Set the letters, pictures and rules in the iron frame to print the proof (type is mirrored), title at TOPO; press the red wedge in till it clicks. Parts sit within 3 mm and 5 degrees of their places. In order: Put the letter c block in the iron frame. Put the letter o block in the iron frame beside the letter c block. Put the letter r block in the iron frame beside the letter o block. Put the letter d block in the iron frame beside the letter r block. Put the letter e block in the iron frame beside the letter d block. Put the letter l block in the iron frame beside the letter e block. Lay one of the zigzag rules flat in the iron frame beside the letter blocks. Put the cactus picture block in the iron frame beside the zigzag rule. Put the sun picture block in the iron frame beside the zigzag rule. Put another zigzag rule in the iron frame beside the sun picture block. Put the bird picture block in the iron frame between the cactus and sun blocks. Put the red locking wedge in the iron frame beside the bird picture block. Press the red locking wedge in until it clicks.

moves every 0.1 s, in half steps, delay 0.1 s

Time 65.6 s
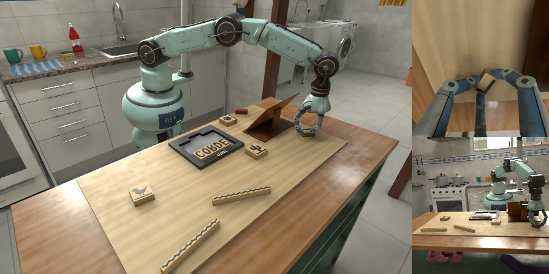C531 R598612444500600500489500599037t500490647i530518647m470518647e524526481

Rt500503498
Ri493497499m506497499
Ri494498499
hold
R500496500m506497498
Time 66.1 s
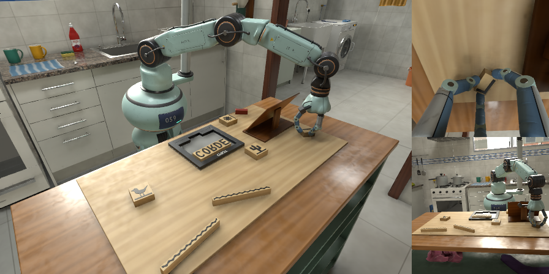C531 R598612444500600500489500599034t500491646i529516647m471516647e524526481

R500472500500506500500
R496446497500516498500
R475440481500548498500
R450452462500580500500
R438472452500596500500
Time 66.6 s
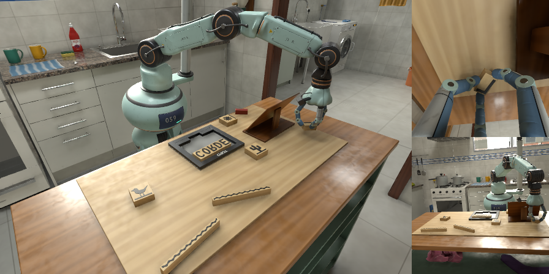C531 R596603442501600500507500600034t500491646i529516647m471516646e521519481

R436490450502598500500
R440498452502600500500
R441500455500600502500
R445500457500598502500
R444500459500598500500i493498498
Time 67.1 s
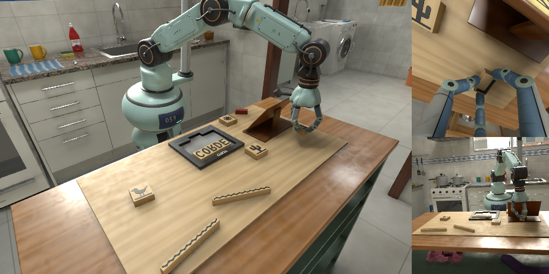C531 R580600429500600500584500554034t500491646i529516647m471516646e511508475

R446502460500600500500
R448500462500598500500
R445500468500598500500
R440498473500600500500
R438498481500598500500
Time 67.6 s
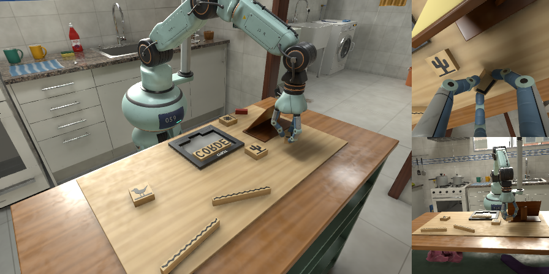C531 R564600418500600500593500463034t500491646i529516647m471516646e504503470

R437500489500598500500
R435500500500600500500
R433500510500600500500
R435500523500598500500
R437500535502600500500
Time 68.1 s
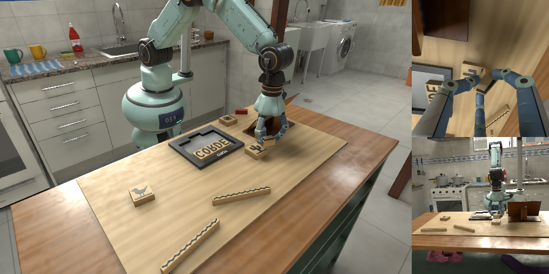C531 R547600417500600500525499403034t500491646i529516647m471516646e494493471

R437498545502598500500
R436500551500596500500
R440502552500586500500
R445504547502570500500
R459512533502544502500
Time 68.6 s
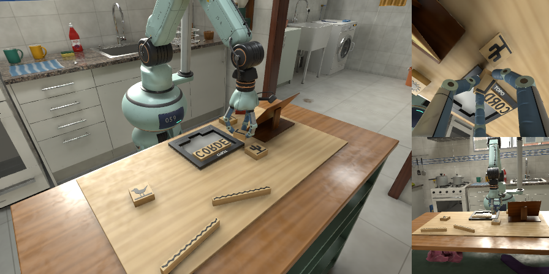C531 R529600429500600500439500420034t500491646i529516647m471516646e485481478

R474518520500522502500
R488518510t500502500
R497512504
R502506500502500500500
hold
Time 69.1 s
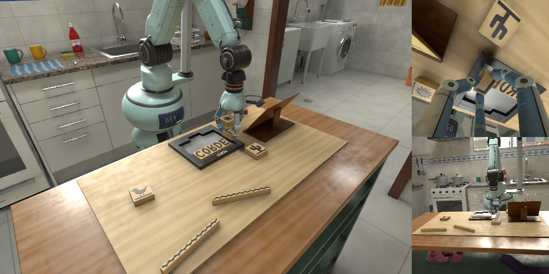C531 R523604434500600500423499436034t500491646i529516647m471516646e483479480

R500500498
hold
hold
R500508502
R500514502498500500500
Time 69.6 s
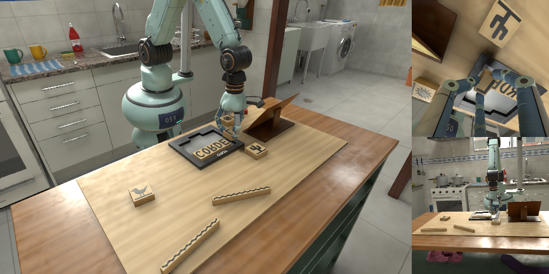C531 R523604434500600500423500436034t500491646i529516647m471516646e483479479

R500516500
R500514500
R496510497
R493506495
R495508495
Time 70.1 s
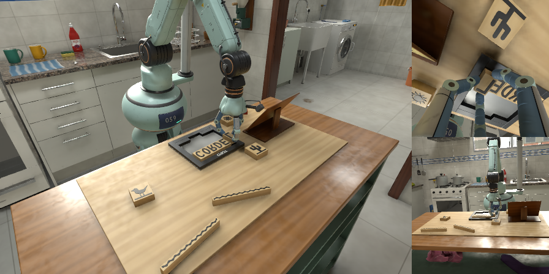C531 R522608434500600500423500436034t500491646i529516647m471516646e484481478

R498510498
R500512500
R500512498
R503510496
hold
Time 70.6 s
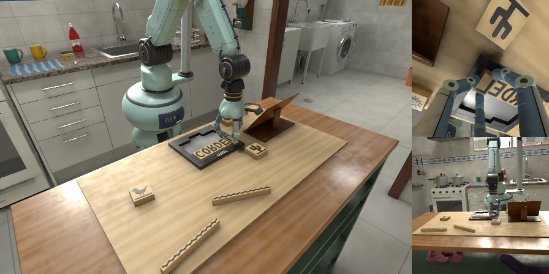C531 R522610433500600500423500436034t500490647i529516647m471515646e485482477

hold
R500500498
hold
Rt500503498i494497498m507499499
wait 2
Rt500502499i497499499m504500499
Rt500500501i500501500m500500499
Rt500498500i502502500m498501500
Rt500496500i504502500m496502500
Rt500483499i509506500m491506500
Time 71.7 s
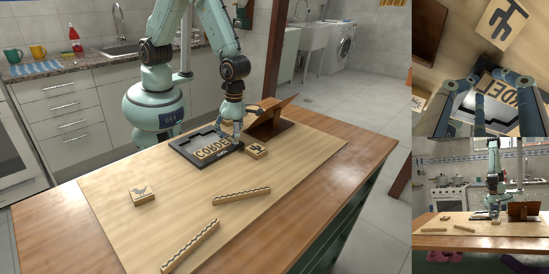C531 R522611433500600500423500436036t500489647i530516646m469516646e485483476

Rt500470500i513508500m485510500
Rt500475500i508506500m491507500
Ri502502500m498503500
Ri495498500m505498500
Ri494497500m508496500
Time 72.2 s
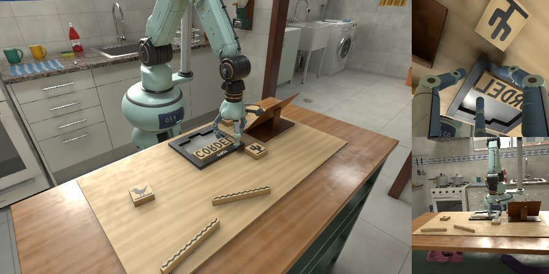C531 R522611433500600500423500436074t500461647i540523647m458524647e485483476

hold
hold
R500490500
R500470500
R500468500
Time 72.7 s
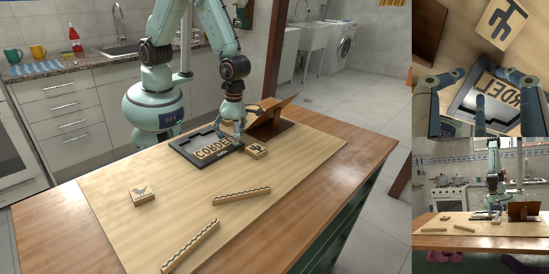C531 R522610433500600500423500436065t500460647i535520647m465520647e485482476

R500484502
hold
hold
hold
R503474494500498500500t500505500i496497500m504497500
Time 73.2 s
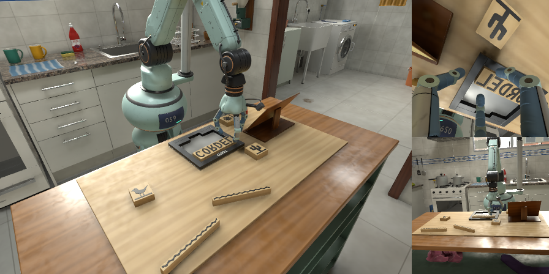C531 R522606433500600500423500436064t500460647i535520647m465520647e483480478

R509452483500490500500
R529464452500464500500t500505500i496497500m504498500
R551488420500436500500t500501500i498499500m502499500
R562500406502416500500t500504499i494497499m506497499
R559502409500406500500t500502500i498499500m502499500
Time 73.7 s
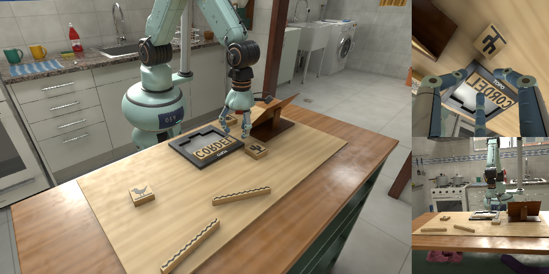C531 R529599423500600500444500417055t500465647i531517647m469518647e485483475

R557500413498402500500t500503499i496498499m504498499
R554500414498402500500t500499500i500501500m500500501
R557502411500404500500t500500501m499500500
R559500411500408498500i501501501
R553502422498424498500
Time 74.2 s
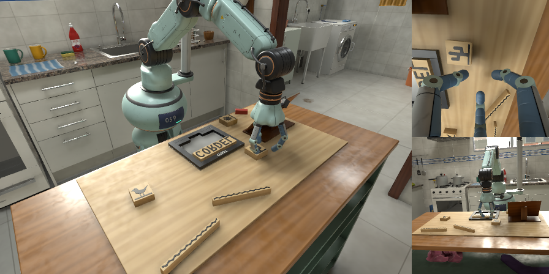C531 R545599398499600501531501405049t500467646i528516646m472516647e495505461

R542502435496444497500
R531506451494464497500
R521512465491482494500
R512510480
R505504493496498497500
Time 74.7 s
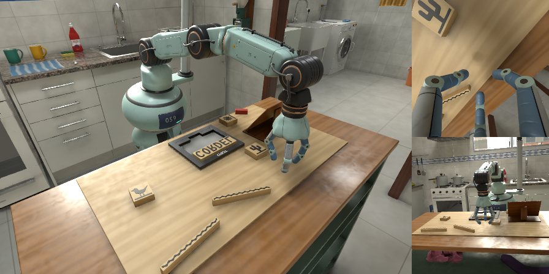C531 R555601382501600498571498430050t500467647i529517647m471516646e501531452

hold
hold
hold
hold
B500497500
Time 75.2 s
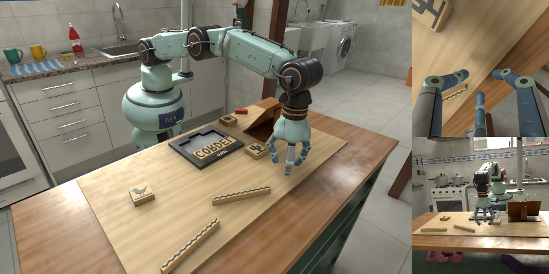C531 R556602382503600497572496430050t500467647i529517647m471516646e501532452

B500494500
R498500498 B499490500
B499486500
B500482500
B500479500
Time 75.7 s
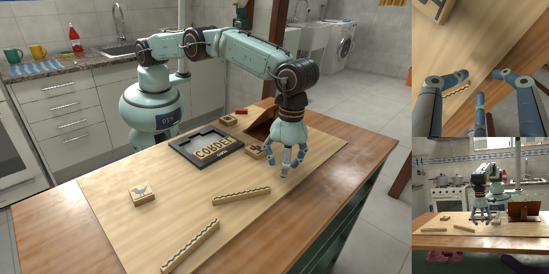C531 R552601378503600497572496430050t500467647i529517647m471516646e498532449

B499476500
B499474500
B499472500
B499469500
B499467499
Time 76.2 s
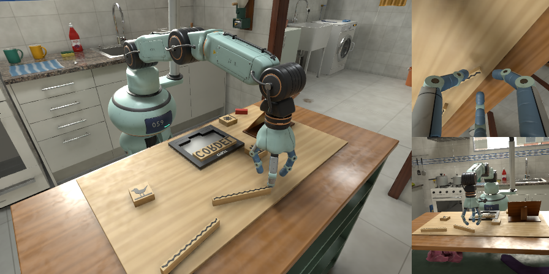C531 R541601369503600497572496430050t500467647i529517647m471516646e487532440

B499464499
B499463500
B499462500
B499462500
B499462500
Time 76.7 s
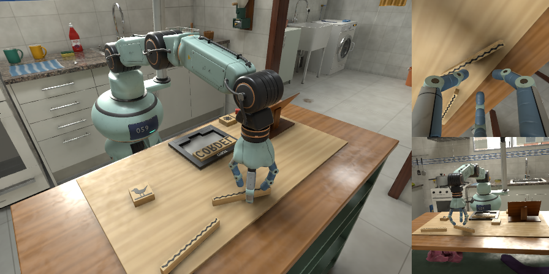C531 R525602356503600497571496430050t500467647i528517647m471516646e472532428

B499463500
B499464500
B499464500
B499465500
B499466499
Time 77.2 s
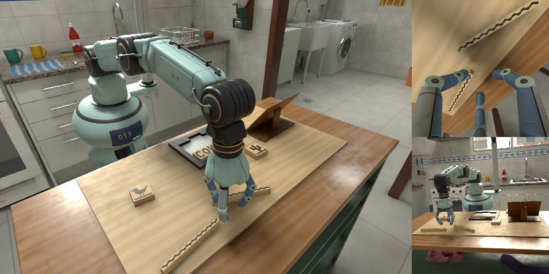C531 R510601343503600497571496430050t500467647i528517647m471516646e456532415

B499469499
B499471500
B499474500
B499477500
B499480500
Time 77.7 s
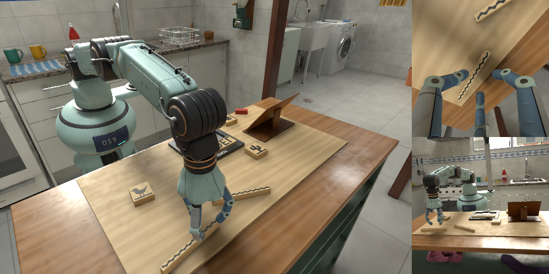C531 R497601333503600497571496430050t500467647i528517647m471516646e443532404

B500483500
B500487500
B500491500
B500495500
hold
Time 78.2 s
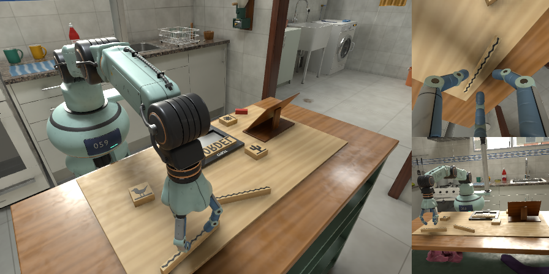C531 R491602328503600497571496430050t500467647i528517647m471516646e436532399

hold
R502502500
R504510499498500500500
R507518497496500497500
R507516497
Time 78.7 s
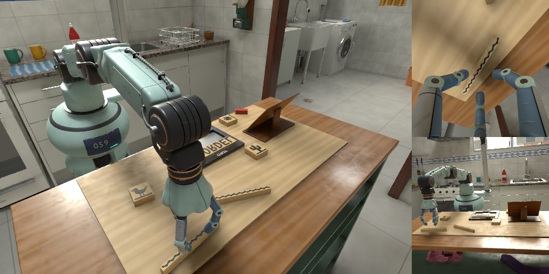C531 R492603328503600496571495430050t500467647i528517647m471516646e436532399

hold
R500502500
hold
hold
R499512504502500502500t500506500i495497500m504498501
